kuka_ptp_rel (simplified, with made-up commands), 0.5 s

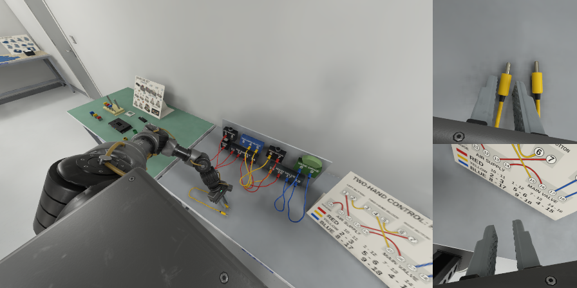R joints 100 60 -101 111 -73 -2 112, 517 -380 342, 22 11 -97, 48 -88 1, 20. L joints 47 47 -96 96 -34 -7 35, 384 210 25, 1 -50 -87, -100 -2 0, 20. Torso joints 914. Base. Head 39 46. Camera 113 51 809, 54 44 -72, 63 -78 0

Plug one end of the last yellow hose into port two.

R: PTP_REL {A1 -0.02, A2 -0.05, A3 -0.01, A4 -0.10, A5 0.01, A6 0.02, A7 -0.05}
L: PTP_REL {A1 -0.72, A2 -0.62, A3 0.01, A4 -1.47, A5 0.66, A6 0.37, A7 -0.63}
